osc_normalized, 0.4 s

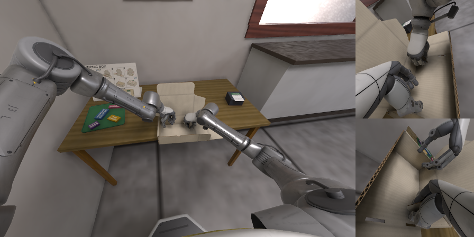R 668 -204 819, 23 -12 -96, 47 88 0, 0, tips 17 40 133, 23 55 133, 6 54 133, -11 55 130. L 650 -51 890, -6 11 -99, -55 83 13, 39, tips 14 -23 134, 24 -78 136, 7 -78 135, -12 -79 131. Base. Head -11 44. Camera 131 -15 1445, 70 -13 -70, -19 -98 0

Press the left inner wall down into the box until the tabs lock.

[0.000, 0.000, 0.000, 0.000, 0.000, 0.000, 1.00, 0.000, 0.000, 0.000, 0.000, 0.000, 0.000, 0.000, 0.000, 0.000, 0.000, 0.000, 0.000, -0.005, 0.001, -0.374, 0.005, 0.012, 0.025, 0.24, 0.000, 0.000, 0.000, 0.000, 0.000, 0.000, 0.000, 0.000, 0.000, 0.000, 0.000, 0.000, 0.000, 0.000, 0.000, 0.000, 0.000]
